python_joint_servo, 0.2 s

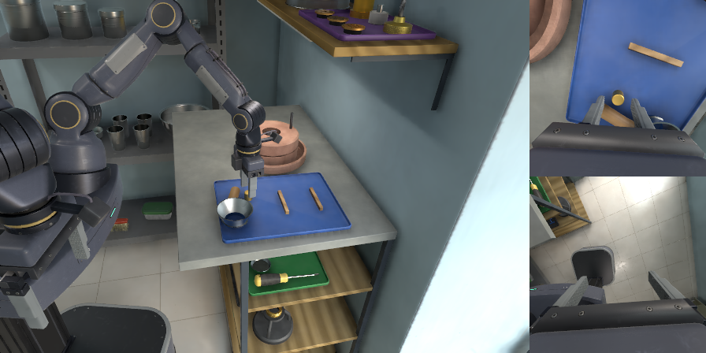R joints 84 -26 57 121 4 64 -30, 291 -309 231, 0 0 -100, 0 -100 0, 110. L joints 10 45 15 92 -41 51 56, 514 206 44, 0 0 -100, 46 -89 0, 48. Torso joints 542. Camera 585 -634 653, -2 83 -56, 100 5 3
right.servo_j([1.474, -0.451, 0.995, 2.103, 0.074, 1.122, -0.521])
right.gripper.move(0.110)
left.servo_j([0.179, 0.794, 0.261, 1.603, -0.709, 0.898, 0.976])
left.gripper.move(0.048)
torso.move(0.542)

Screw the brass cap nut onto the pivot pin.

right.servo_j([1.472, -0.452, 0.992, 2.101, 0.075, 1.126, -0.523])
left.servo_j([0.191, 0.822, 0.266, 1.604, -0.737, 0.875, 0.996])
torso.move(0.541)
